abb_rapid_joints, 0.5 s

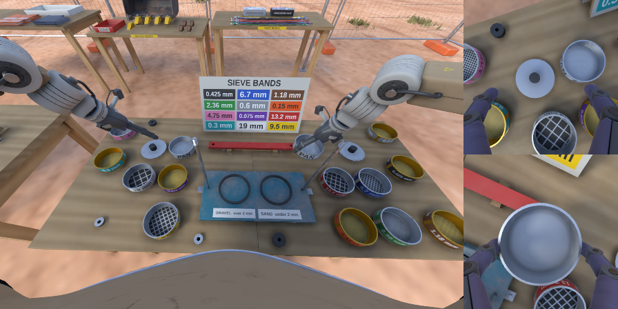R joints 102 42 -110 96 -63 -3 -148, 482 -290 89, 26 9 -96, 37 -93 1, 101, tips 0 -61 146, 0 57 147. L joints 101 57 -96 103 -68 -7 -152, 488 347 144, 40 -12 -91, -29 -96 0, 119, tips 0 69 146, 0 -67 147. Torso joints 467. Base. Camera 98 2 544, 59 1 -80, 2 -100 0
T_ROB_R: MoveAbsJ [101.8,41.9,-109.5,95.6,-63.2,-2.8,-148.0], vmax, fine, tool0;
T_ROB_R: g_MoveTo 101.1;
T_ROB_R: Set_thumb [0.0,-60.5,146.0];
T_ROB_R: Set_index [0.0,57.2,147.1];
T_ROB_L: MoveAbsJ [100.5,57.2,-96.2,102.7,-68.2,-7.3,-152.2], vmax, fine, tool0;
T_ROB_L: g_MoveTo 119.3;
T_ROB_L: Set_thumb [0.0,68.6,146.1];
T_ROB_L: Set_index [0.0,-67.3,146.7];
Set_torso [467.4];
Set_base [0.0,0.0,0.0];

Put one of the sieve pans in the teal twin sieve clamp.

T_ROB_R: MoveAbsJ [103.1,31.0,-104.0,111.2,-70.2,-7.3,-124.0], vmax, fine, tool0;
T_ROB_R: g_MoveTo 86.5;
T_ROB_R: Set_thumb [0.0,-40.1,146.7];
T_ROB_R: Set_index [0.0,27.2,146.1];
T_ROB_L: MoveAbsJ [93.0,41.6,-97.6,94.3,-61.1,-9.8,-156.6], vmax, fine, tool0;
T_ROB_L: g_MoveTo 119.6;
T_ROB_L: Set_thumb [0.0,68.2,145.8];
T_ROB_L: Set_index [0.0,-67.7,146.0];
Set_base [0.1,0.1,0.0];
